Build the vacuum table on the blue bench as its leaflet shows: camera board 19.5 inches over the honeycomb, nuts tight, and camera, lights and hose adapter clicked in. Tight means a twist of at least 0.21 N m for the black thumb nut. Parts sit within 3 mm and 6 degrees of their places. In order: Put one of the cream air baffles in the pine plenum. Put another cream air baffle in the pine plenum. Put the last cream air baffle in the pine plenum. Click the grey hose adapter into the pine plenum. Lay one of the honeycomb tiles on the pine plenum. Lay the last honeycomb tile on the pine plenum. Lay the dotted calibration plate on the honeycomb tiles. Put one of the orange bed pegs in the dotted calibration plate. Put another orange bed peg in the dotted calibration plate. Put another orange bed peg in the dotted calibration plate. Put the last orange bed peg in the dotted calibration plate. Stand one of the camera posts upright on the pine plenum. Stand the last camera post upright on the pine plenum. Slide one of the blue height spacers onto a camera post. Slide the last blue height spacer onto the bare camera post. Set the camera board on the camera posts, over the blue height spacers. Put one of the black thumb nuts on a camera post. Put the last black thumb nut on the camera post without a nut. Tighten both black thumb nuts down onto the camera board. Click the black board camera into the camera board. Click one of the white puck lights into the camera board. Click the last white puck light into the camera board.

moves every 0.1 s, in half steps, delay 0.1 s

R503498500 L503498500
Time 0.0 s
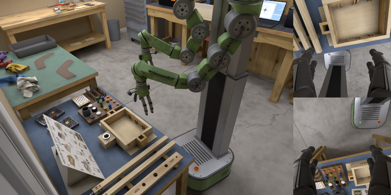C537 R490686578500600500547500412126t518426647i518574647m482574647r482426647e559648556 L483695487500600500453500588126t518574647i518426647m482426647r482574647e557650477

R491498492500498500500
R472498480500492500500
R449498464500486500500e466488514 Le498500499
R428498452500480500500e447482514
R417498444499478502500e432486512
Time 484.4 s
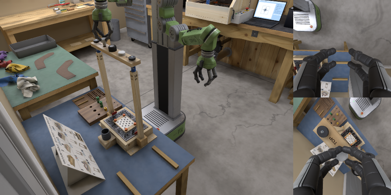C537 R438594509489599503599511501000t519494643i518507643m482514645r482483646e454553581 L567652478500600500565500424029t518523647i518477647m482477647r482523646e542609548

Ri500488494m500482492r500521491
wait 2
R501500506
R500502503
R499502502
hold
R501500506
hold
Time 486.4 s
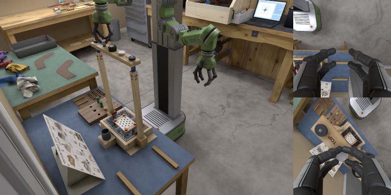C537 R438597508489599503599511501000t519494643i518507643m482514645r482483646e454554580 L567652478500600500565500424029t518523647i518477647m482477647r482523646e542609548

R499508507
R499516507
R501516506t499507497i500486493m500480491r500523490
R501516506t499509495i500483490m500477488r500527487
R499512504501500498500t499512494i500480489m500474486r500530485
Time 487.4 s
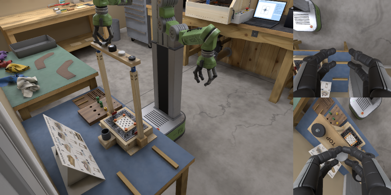C537 R438601507489599504599511501000t519494643i518506643m482513645r482483646e454556580 L568652478500600500565500424029t518523647i518477647m482477647r482523646e542609548

R500518503
hold
R502518504504500498500
hold
hold
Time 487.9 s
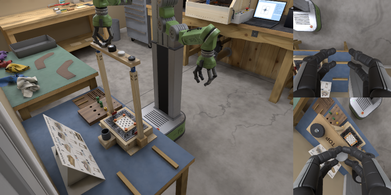C537 R438601507489599504599511501000t519494643i518506643m482513645r482482646e454556579 L567651478500600500565500424029t518523647i518477647m482477647r482523646e542609548

hold
R502512507501500498500t499513493i500478487m500472485r500532483
R501504508
R501498508500500500500
R501494508
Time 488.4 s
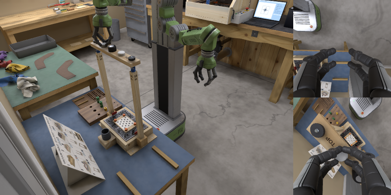C537 R438601507489599504599511501000t519495643i518506643m482513645r482483646e454557580 L567652478500600500565500424029t518523647i518477647m482477647r482523646e542609548

R504492508498500499500t499512493i500479488m500473485r500531484
hold
Rt499511494i500480489m500474486r500530485
hold
R501494508
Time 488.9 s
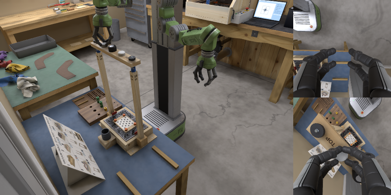C537 R438601507490599503599510501000t519495643i518506643m482513645r482483646e454558580 L567652478500600500565500424029t518523647i518477647m482477647r482523646e542609548

Rt499510495i500482490m500476488r500528486
Rt499501498i500492495m500485493r500519492
Rt499487502i500509501m500503499r500501498
Rt499478503i500520503m500514501r500490500
Rt499478504i500523504m500516502r500488501
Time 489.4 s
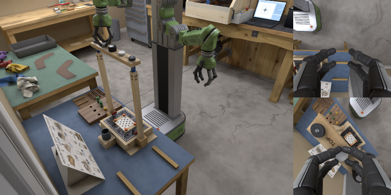C537 R438600507490599503599510501004t519489644i518509643m482514644r482483645e454558580 L567652478500600500565500424029t518523647i518477647m482477647r482523646e542609548

Rt500487502m500514502
Rt500496501i500507501m500506501r500495501
Rm500501500
hold
hold
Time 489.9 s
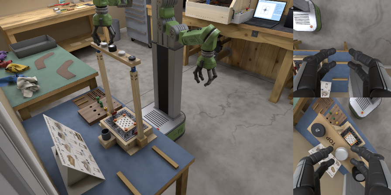C537 R438600507490599503599510501041t518472647i518529647m482528647r482472647e454557580 L567652478500600500565500424029t518523647i518477647m482477647r482523646e542609548

hold
hold
R501496508
R499484507494500498500
R502472507489500494500
R508466512486498492500
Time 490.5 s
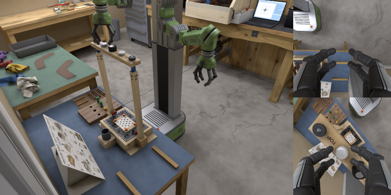C537 R438598507491600500600509500041t518472647i518528647m482528647r482472647e453557581 L567652478500600500565500424029t518523647i518477647m482477647r482523646e542609548

R517468521483498492500
R536484534483500492500
R555496547485500493500
R559502548488500496500
R554502541491498495500
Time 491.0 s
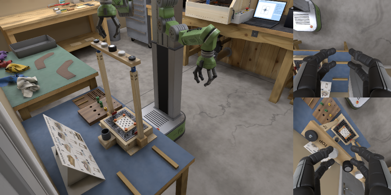C537 R447593514497599484600503500041t518472647i518528647m482528647r482472647e456565591 L567652478500600500565500424029t518523647i518477647m482477647r482523646e542609548

R540504530494498495500
R525504520495500496500
R511502512
R503500505
hold
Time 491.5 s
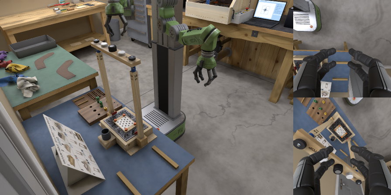C537 R455594519500598479600501501041t518472647i518528647m482528647r482472647e459571600 L567652478500600500565500424029t518523647i518477647m482477647r482523646e542609548

hold
hold
hold
R499498504
hold
R499498502
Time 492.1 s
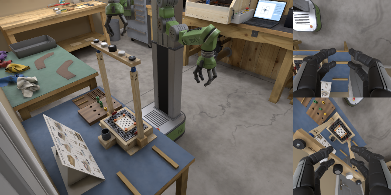C537 R455594519500598479600500501041t518472647i518528647m482528647r482472647e460571600 L567652478500600500565500424029t518523647i518477647m482477647r482523646e542609548

hold
hold
R501498506
hold
hold
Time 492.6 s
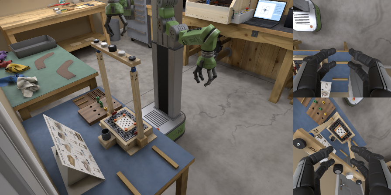C537 R455594519500598479600500501041t518472647i518528647m482528647r482472647e459570599 L567652478500600500565500424029t518523647i518477647m482477647r482523646e542609548

hold
hold
hold
hold
hold
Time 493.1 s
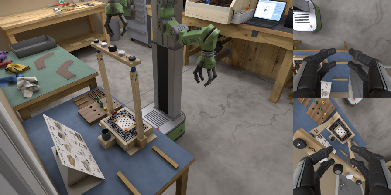C537 R455594519500598479600500501041t518472647i518528647m482528647r482472647e459570599 L567652478500600500565500424029t518523647i518477647m482477647r482523646e542609548

done
